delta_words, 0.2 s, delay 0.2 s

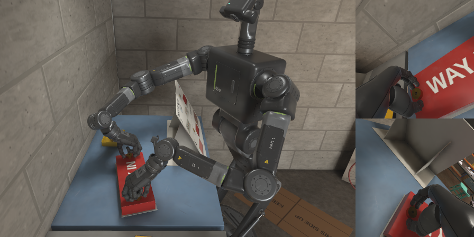R -195 686 900, 0 100 -1, 95 0 32, 30, tips 15 24 124, 24 69 125, 6 69 125, -10 40 65, -22 39 58. L -124 687 662, 0 100 1, 95 0 32, 31, tips 15 -24 125, 24 -70 126, 7 -70 125, -10 -40 65, -22 -40 58. Base. Camera 750, 1 49 87, 100 -3 0

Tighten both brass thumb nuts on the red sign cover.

R left 1 down 1 away 1 tipaway 1 ccw 31 tipleft 1 open 1t500499500i500500500m500500500r500500500l501500501 L right 0 tipnear 1 ccw 32 close 1t500500500i500500500m500500500r500500500l501501502 B500500500
